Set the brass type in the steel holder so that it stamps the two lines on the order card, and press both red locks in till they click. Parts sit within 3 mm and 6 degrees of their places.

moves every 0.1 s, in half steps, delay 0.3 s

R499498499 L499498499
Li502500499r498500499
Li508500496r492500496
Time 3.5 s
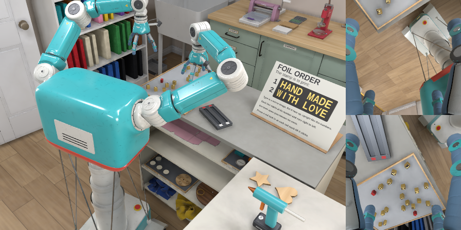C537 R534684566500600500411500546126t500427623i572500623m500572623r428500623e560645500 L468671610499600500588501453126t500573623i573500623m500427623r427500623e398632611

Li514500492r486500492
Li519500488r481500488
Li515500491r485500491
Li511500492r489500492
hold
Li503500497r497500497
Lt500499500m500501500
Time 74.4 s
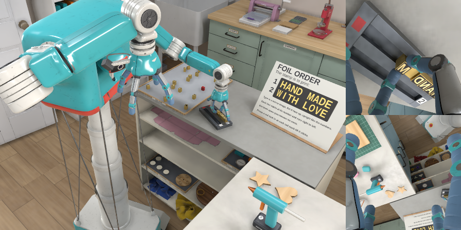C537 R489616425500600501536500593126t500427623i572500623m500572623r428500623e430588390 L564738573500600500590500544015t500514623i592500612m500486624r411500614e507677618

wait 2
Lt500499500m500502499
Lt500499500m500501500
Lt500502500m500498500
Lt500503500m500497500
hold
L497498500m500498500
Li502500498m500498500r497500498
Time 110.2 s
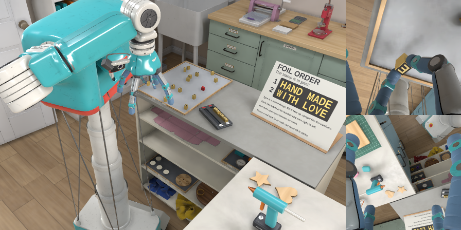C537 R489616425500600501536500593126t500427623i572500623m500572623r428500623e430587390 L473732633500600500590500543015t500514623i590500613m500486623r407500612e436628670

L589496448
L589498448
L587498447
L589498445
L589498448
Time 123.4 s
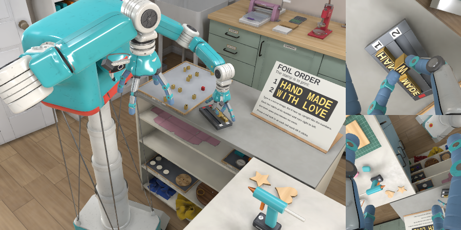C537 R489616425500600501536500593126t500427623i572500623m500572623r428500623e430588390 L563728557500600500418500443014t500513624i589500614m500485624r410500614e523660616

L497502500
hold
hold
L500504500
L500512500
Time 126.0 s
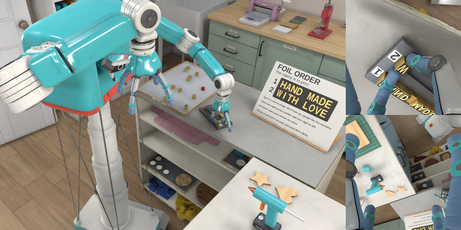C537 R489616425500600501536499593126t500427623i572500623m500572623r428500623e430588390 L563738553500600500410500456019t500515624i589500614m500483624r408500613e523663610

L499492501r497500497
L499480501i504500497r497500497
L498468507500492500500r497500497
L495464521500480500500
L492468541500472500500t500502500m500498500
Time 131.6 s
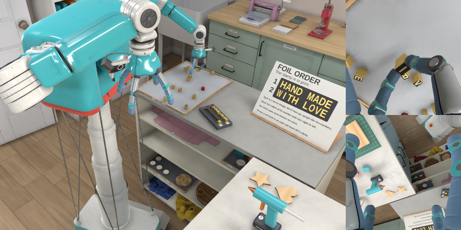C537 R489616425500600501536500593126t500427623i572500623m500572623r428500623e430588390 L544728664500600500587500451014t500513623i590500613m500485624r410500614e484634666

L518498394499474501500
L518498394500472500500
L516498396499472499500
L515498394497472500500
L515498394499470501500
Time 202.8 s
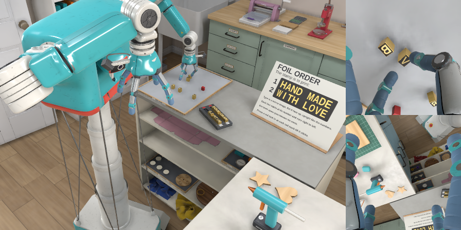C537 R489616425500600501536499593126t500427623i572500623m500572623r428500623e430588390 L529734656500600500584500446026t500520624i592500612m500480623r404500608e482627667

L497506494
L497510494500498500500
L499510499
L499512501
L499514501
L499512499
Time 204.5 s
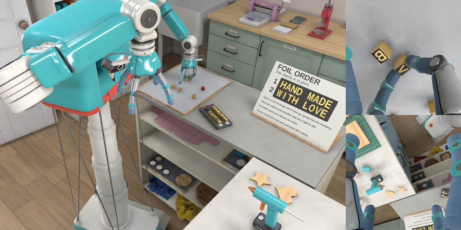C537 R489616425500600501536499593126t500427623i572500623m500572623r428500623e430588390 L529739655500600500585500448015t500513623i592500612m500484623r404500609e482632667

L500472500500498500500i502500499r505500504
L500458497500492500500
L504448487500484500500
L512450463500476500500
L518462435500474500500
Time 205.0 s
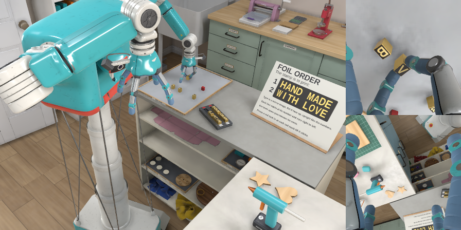C537 R489616425500600501536500593126t500427623i572500623m500572623r428500623e430588390 L529736655500600500586500449015t500512623i591500613m500484623r409500613e482630667

L524478413500472500500i499500501
L527490402499468501500
L530496396499466501500
L529498394500466500500i500500499
L529498394500464500500
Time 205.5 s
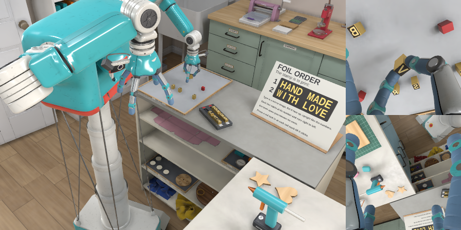C537 R489616425500600501536500593126t500427623i572500623m500572623r428500623e430588390 L534727639500600500595500470015t500512623i592500612m500484623r411500614e485625666

L529498394500464500500
L529498394497464500500
L528498396499464501500
L528496396500466500500
L528498396500468500500
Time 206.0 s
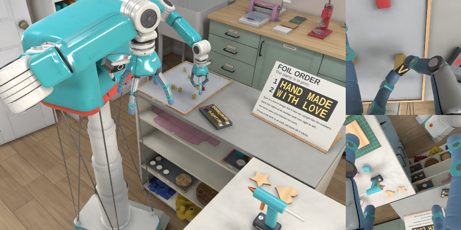C537 R489616425500600501536500593126t500427623i572500623m500572623r428500623e430588390 L542727611500600500600500503015t500512623i589500615m500484623r411500614e494643659

L525502407500470500500
L520506423500474500500
L514512442500476500500
L509516458500480500500
L503516477500488500500
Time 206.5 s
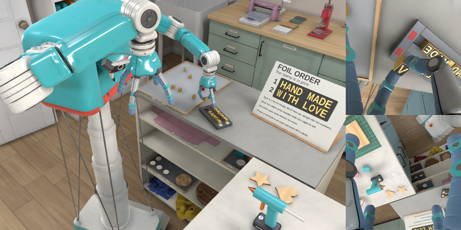C537 R489616425500600501536499593126t500427623i572500623m500572623r428500623e430588390 L550727584500600500594500533015t500512623i588500615m500484623r411500614e505660642

L502512490
hold
hold
hold
L500504503
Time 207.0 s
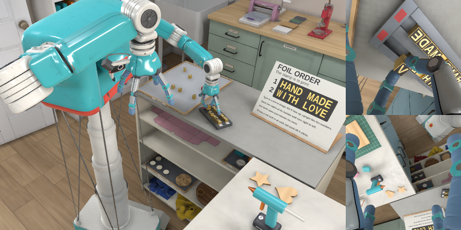C537 R489616425500600501536499593126t500427623i572500623m500572623r428500623e430588390 L552731576500600500590500544015t500512623i588500615m500484623r411500614e509666633

L500512503
L499516501
L499514499
L499512499
L499512499
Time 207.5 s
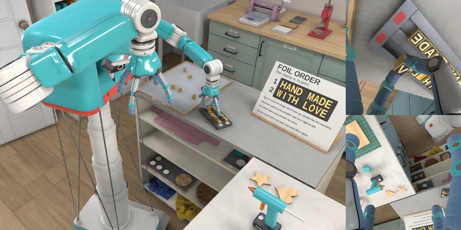C537 R489616425500600501536499593126t500427623i572500623m500572623r428500623e430588390 L552733576500600500590500544015t500512623i588500615m500484623r411500614e509666632

L499510501
L499506501
L500502497
hold
L500498497
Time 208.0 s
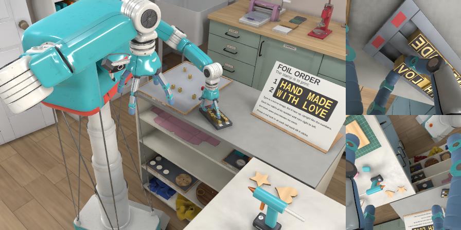C537 R489616425500600501536499593126t500427623i572500623m500572623r428500623e430588390 L552737576500600500590500544015t500512623i588500615m500484623r411500614e508668631

L500500500
hold
hold
hold
Lt500499499i502500499m500502499
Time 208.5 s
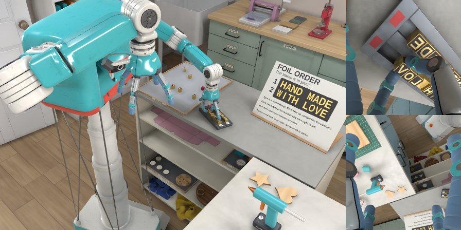C537 R489616425500600501536499593126t500427623i572500623m500572623r428500623e430588390 L553738575500600500590500544015t500512623i588500615m500484623r411500614e508668630

Lt500499500i501500500m500501500
Lt500502500m500498500
Lt500503500m500497500
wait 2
Lt500503500i504500497m500501500r498500498
Li505500496r495500496
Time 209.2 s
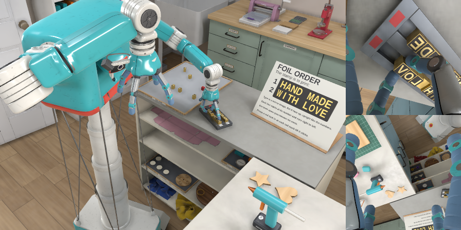C537 R489616425500600501536499593126t500427623i572500623m500572623r428500623e430588390 L553738575500600500590500544018t500514623i588500616m500482623r411500614e508668630

L497490500i504500497
L499480501i504500497r495500497
L497470508500498500500
L494462523500492500500i504500497
L488466545500486500500t500502500i504500497m500498500r500500499
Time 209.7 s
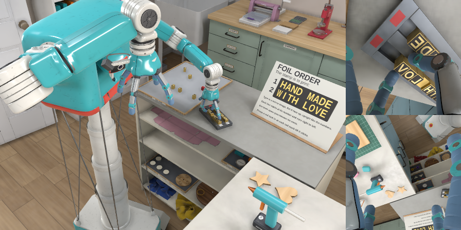C537 R489616425500600501536499593126t500427623i572500623m500572623r428500623e430588390 L553737575500600500590500544022t500518623i590500614m500482623r406500611e508668630

L484476568500482500500r498500498
L477488586500480500500
L475494599500480500500r498500498
L474496606500478500500i501500499r497500497
L472498607500476500500
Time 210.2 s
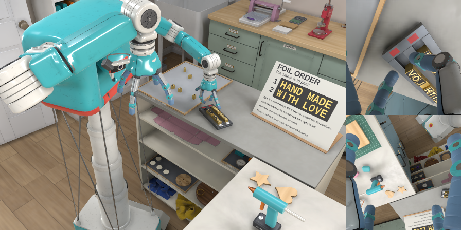C537 R489616425500600501536499593126t500427623i572500623m500572623r428500623e430588390 L550730587500600500584500554025t500519623i595500610m500481623r406500611e505663639

L471498608500476500500
L472498610500476500500
L474498608500474500500
L474498608501474499500
L474496608501474499500
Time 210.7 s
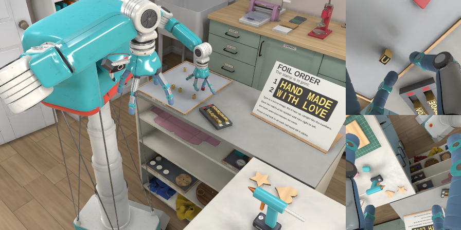C537 R489616425500600501536499593126t500427623i572500623m500572623r428500623e430588390 L543730616500600500571500571026t500520623i596500609m500480623r406500611e491652657

L472496607500474500500
L471498608500474500500
L471498608501476501500
L471498608501476501500
L472498607501478499500
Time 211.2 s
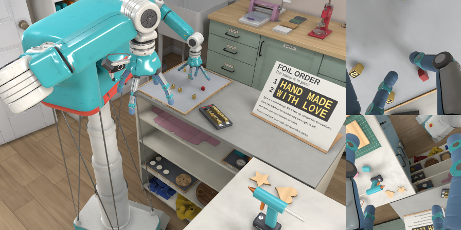C537 R489616425500600501536499593126t500427623i572500623m500572623r428500623e430588390 L535729645500600500551500586026t500520623i596500608m500480623r406500611e479638666

L474500600501480499500
L477502589500480500500
L480508572500482500500
L483514555501484501500
L488516534501488501500
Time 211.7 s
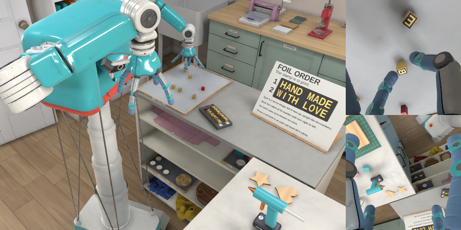C537 R489616425500600501536499593126t500427623i572500623m500572623r428500623e430588390 L528730673500600500532500595026t500520623i596500608m500480623r406500611e471632670

L494512517
L498506507
hold
L499500499
hold
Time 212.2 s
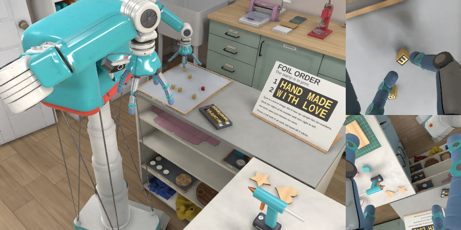C537 R489616425500600501536499593126t500427623i572500623m500572623r428500623e430588390 L525734683500600500521500598026t500520623i596500608m500480623r406500611e469636669

hold
hold
L499504499500496500500
L500512497500494500500
L500516497
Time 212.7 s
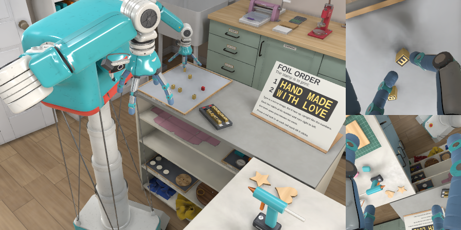C537 R489616425500600501536499593126t500427623i572500623m500572623r428500623e430588390 L525734683500600500522500598026t500520623i596500608m500480623r406500611e469636669

L499516499500498500500
L499514501
L500510500t500496500m500504500r497500498
L500506500t500495500m500505500
L499502501t500495500m500505500
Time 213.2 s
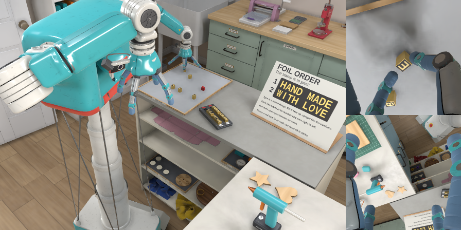C537 R489616425500600501536499593126t500427623i572500623m500572623r428500623e430588390 L525738683500600500518500598026t500520623i596500608m500480623r406500611e470639668

Lt500495500m500505500
Lt500495500m500505500
Lt500499499m500502499
Lt500498498i498500502m500505497r502500502
Li496500503r504500503
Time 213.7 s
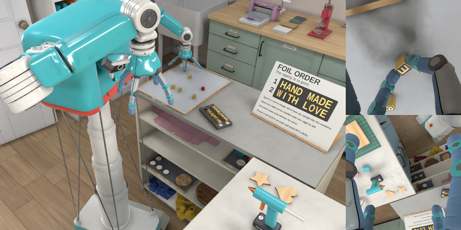C537 R489616425500600501536499593126t500427623i572500623m500572623r428500623e430588390 L525739683500600500518500598016t500514624i596500608m500485624r404500609e470641668

Lt500495499m500506498
L500496500t500495499i497500502m500505499r503500502
L500486500i497500502r503500502
L500472500
L500458497499506499500
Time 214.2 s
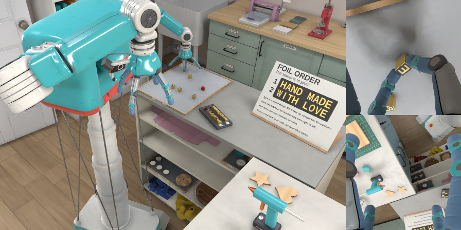C537 R489616425500600501536500593126t500427623i572500623m500572623r428500623e430588390 L525739683500600500518500598014t500514624i592500612m500486623r408500612e470641668

L502448487499512499500e490456510
L509452461500516500500e498458507
L517462434500520500500
L523478414500522500500
L526490400500522500500
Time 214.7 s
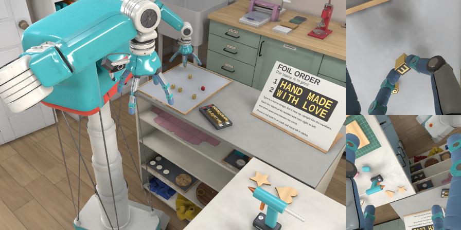C537 R489616425500600501536500593126t500427623i572500623m500572623r428500623e430588390 L526730681500600500524500597014t500513624i590500613m500485624r410500613e469634670

L525496393499522501500
L525496393497524500500
L525498393499526499500
L523498392500528500500
L525498390499528501500
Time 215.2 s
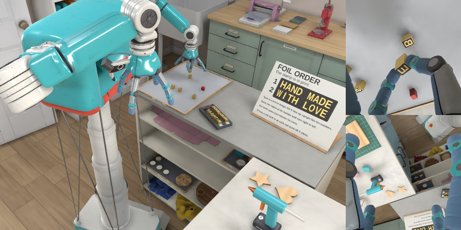C537 R489616425500600501536500593126t500427623i572500623m500572623r428500623e430588390 L532726655500600500544500590014t500513624i590500613m500485624r410500613e474629669

L525498393499526501500
L525498393500526500500
L525498393499526499500
L525498393499526499500
L525498393500526500500
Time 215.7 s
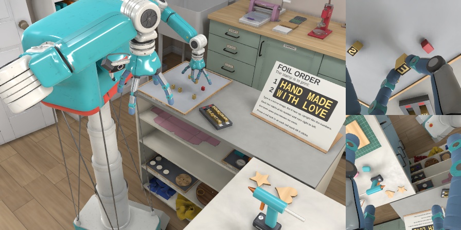C537 R489616425500600501536500593126t500427623i572500623m500572623r428500623e430588390 L539726626500600500565500576014t500513624i590500613m500485624r410500613e484640664

L522496393500524500500
L522498396500522500500
L520502406500522500500
L517506420500520500500
L513512441499518499500i499500501m500507497r501500501
